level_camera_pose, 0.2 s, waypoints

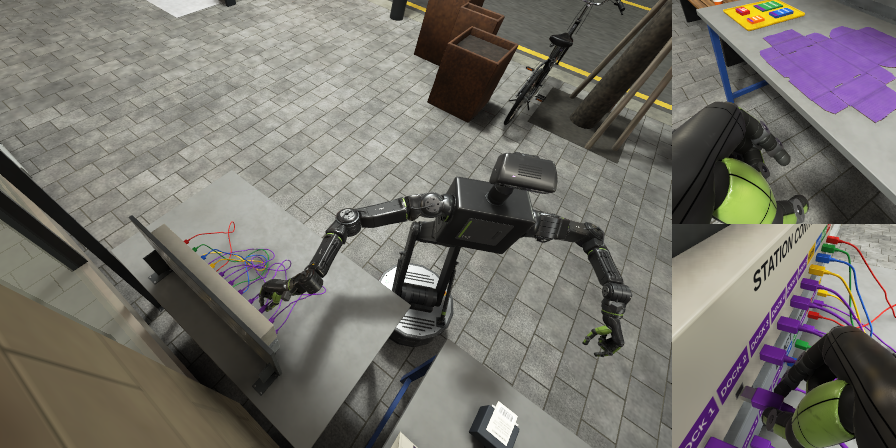R -171 1102 389, -36 82 -44, -80 -3 60, 4, tips 17 34 125, 16 60 125, 7 46 62, -10 43 56, -22 42 51. L 1037 1130 271, -50 81 -32, -54 0 84, 18, tips 15 -24 124, 15 -70 125, 7 -43 74, -10 -41 66, -21 -39 59. Base. Camera 1310, 6 82 57, 100 -8 0
R457776347464582456420497560004t500500500i500500500m500500500r500500500l500500500 L759782318450581468446500584018t500500500i500500500m500500500r500500500l500500500 B500500500

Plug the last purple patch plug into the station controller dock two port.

R457776347465582456420498560000t501514496i502486495 L759782318450580468446500584018l499500500
